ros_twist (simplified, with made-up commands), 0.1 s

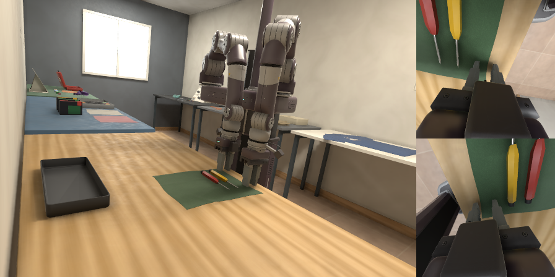R 280 125 822, 5 -1 -100, 97 -23 5, 30. L 310 270 819, 5 -1 -100, -97 23 -5, 29. Base. Camera 1053 687 1145, -74 -64 -22, -67 74 12

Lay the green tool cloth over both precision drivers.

right_twist: {linear: {x: 0.001, y: -0.001, z: -0.029}, angular: {x: 0.00, y: 0.00, z: 0.00}}
right_gripper: {position: 0.030}
left_twist: {linear: {x: -0.001, y: 0.000, z: -0.028}, angular: {x: 0.00, y: 0.00, z: 0.00}}
left_gripper: {position: 0.029}
cmd_vel: {linear: {x: 0.000, y: 0.000}, angular: {z: 0.00}}
